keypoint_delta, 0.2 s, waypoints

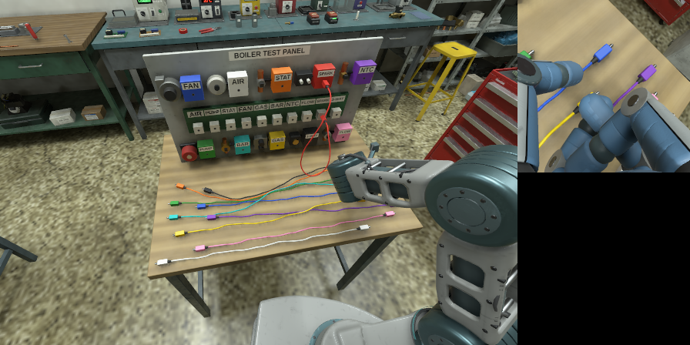R 355 607 456, 54 76 38, 29 25 -92, 6, tips 0 -39 158, -23 0 98, 0 -14 135, -1 0 151. Base. Head 9 50. Camera 697, 0 76 65, 100 0 0

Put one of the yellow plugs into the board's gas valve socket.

R495524499508498496506501487t500500500i500500500m500504505r504500498 B500500500
